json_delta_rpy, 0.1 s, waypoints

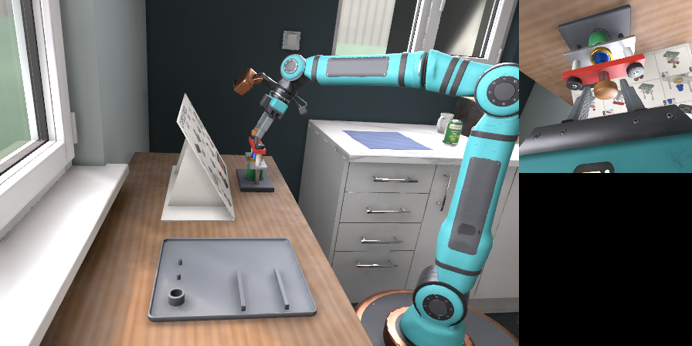R 578 -359 177, 47 0 -89, 2 100 0, 51. Camera 784 800 473, -17 -92 -35, -98 16 8

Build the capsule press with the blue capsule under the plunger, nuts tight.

{"arm": {"position": {"x": -0.1, "y": -0.3, "z": 0.5}, "rotation": {"roll": -0.3, "pitch": -0.1, "yaw": 0.0}}}
